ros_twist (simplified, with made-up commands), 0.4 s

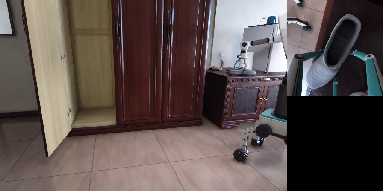R 553 -462 610, 0 0 -100, 75 -66 0, 89, tips 0 -50 202, 37 23 199, -50 32 202. Base. Camera -296 1604 906, 74 -62 -27, -64 -77 0

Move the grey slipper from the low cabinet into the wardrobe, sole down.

twist: {linear: {x: -0.016, y: 0.050, z: 0.168}, angular: {x: 0.00, y: 0.00, z: 0.04}}
gripper: {position: 0.072}
thumb: {thumb_x: 0.000, thumb_y: 0.000, thumb_z: 0.000}
index: {index_x: 0.000, index_y: 0.000, index_z: 0.000}
middle: {middle_x: 0.000, middle_y: 0.000, middle_z: 0.000}
cmd_vel: {linear: {x: 0.000, y: 0.000}, angular: {z: 0.000}}
